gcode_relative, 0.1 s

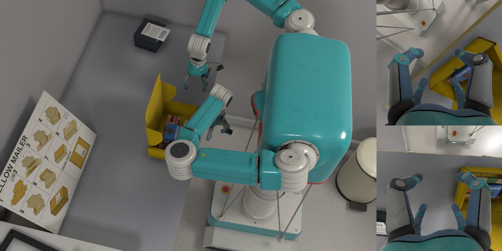R 380 -201 931, 1 1 -100, 71 71 1, 85, tips 0 -49 123, 50 0 123, 0 49 123, -49 0 123. L 291 -5 914, 9 0 -100, 5 100 0, 79, tips 0 47 123, 46 0 123, 0 -46 123, -46 0 123. Base. Camera 254 814 2283, 8 -51 -86, -98 -18 2

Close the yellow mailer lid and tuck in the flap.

T1 G91 G1 X5.6 Y7.2 Z16.6 A0.9 B-0.8 C0.0 S76.2
T1 M100 (index) -1.4 0.0 0.0
T2 G91 G1 X9.8 Y-0.2 Z2.5 A-0.5 B-3.4 C0.0 S111.5
T2 M100 (thumb) 0.0 7.4 0.0
T2 M100 (index) 8.5 0.0 0.0
T2 M100 (middle) 0.0 -8.7 0.0
T2 M100 (ring) -8.5 0.0 0.0
